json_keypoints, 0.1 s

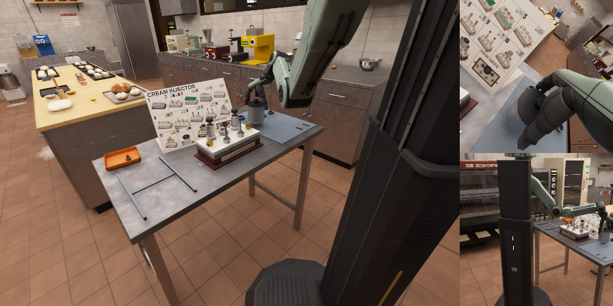R 267 -665 131, 0 1 -100, 75 -66 0, 115, tips 19 -13 147, 31 125 149, 8 126 150, -13 48 80. Base. Camera 211 472 535, 16 -83 -53, -99 -15 -6
{"arm": {"points": [267.2, -665.6, 250.8, 216.7, -620.2, 131.0, 317.9, -709.9, 130.6], "thumb": [19.2, -13.3, 147.4], "index": [30.7, 125.1, 149.3], "middle": [8.1, 125.7, 149.9], "ring": [-13.4, 48.0, 80.0]}, "base": [0.0, 0.0, 0.000]}

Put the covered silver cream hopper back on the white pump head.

{"arm": {"points": [266.9, -664.8, 241.8, 216.5, -619.7, 121.8, 317.6, -709.4, 121.7], "thumb": [19.3, -12.7, 147.3], "index": [30.8, 125.0, 149.5], "middle": [8.5, 126.0, 149.8], "ring": [-13.4, 48.0, 80.1]}, "base": [0.2, 0.0, 0.000]}
